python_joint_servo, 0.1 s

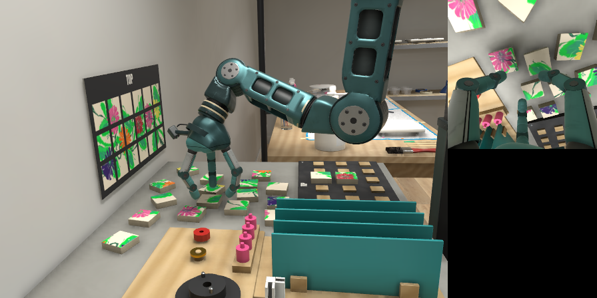R joints 19 -2 115 33 -90 126, 395 -47 59, -1 -1 -100, -75 -66 1, 65, tips 0 -40 152, 35 20 153, -36 21 152. Torso joints 789. Base. Camera 206 714 366, 20 -94 -27, -98 -19 -5
arm.servo_j([0.332, -0.036, 2.004, 0.580, -1.578, 2.207])
arm.gripper.move(0.065)
arm.move_thumb(0.000, -0.040, 0.152)
arm.move_index(0.035, 0.020, 0.153)
arm.move_middle(-0.036, 0.021, 0.152)
torso.move(0.789)
base.move(0.000, 0.000, 0.000)

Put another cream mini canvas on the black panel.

arm.servo_j([0.266, 0.059, 1.844, 0.636, -1.589, 2.072])
arm.move_index(0.035, 0.020, 0.152)
